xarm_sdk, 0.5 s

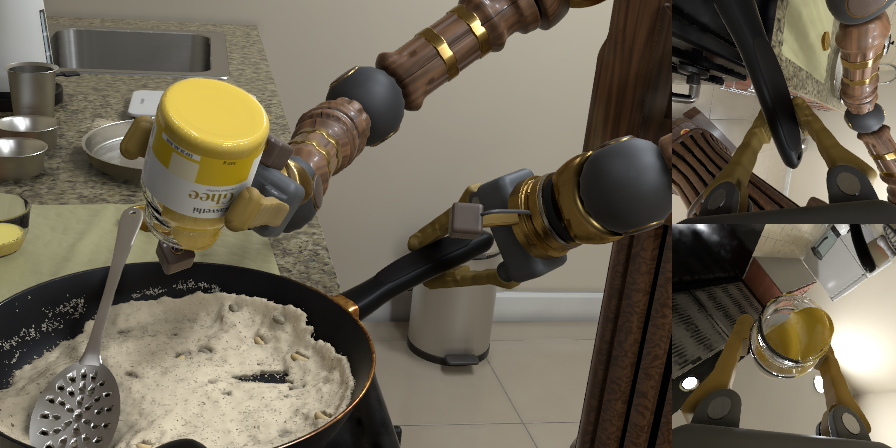R 727 -198 218, 86 35 36, -20 90 -38, 73. L 457 -159 88, -9 -82 -57, -4 -57 82, 19. Camera 1146 225 415, -76 -55 -36, -61 79 7
right.set_servo_cartesian([727.1, -198.3, 217.8, -46.5, 58.2, -29.0])
right.set_gripper_position(624)
left.set_servo_cartesian([457.4, -159.5, 87.6, 124.6, 1.1, -5.9])
left.set_gripper_position(158)

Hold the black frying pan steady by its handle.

right.set_servo_cartesian([723.1, -200.3, 227.9, -34.6, 60.1, -16.1])
right.set_gripper_position(542)
left.set_servo_cartesian([457.2, -159.1, 86.9, 125.3, 1.0, -5.9])
left.set_gripper_position(0)
